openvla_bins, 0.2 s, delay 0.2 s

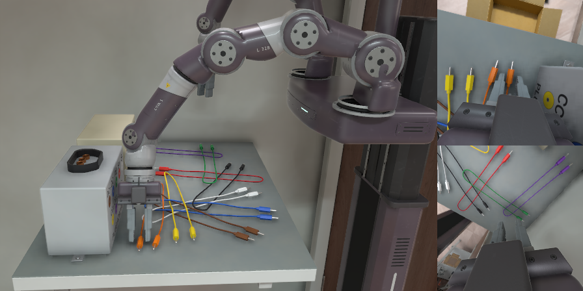R -46 -178 1323, -6 95 30, -78 -24 58, 25. L -179 205 899, 0 100 -2, -99 0 -12, 25. Base. Camera 524, 4 -94 -34

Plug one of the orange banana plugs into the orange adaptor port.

128 128 128 128 128 128 68 128 128 128 128 128 128 0 128 128 128
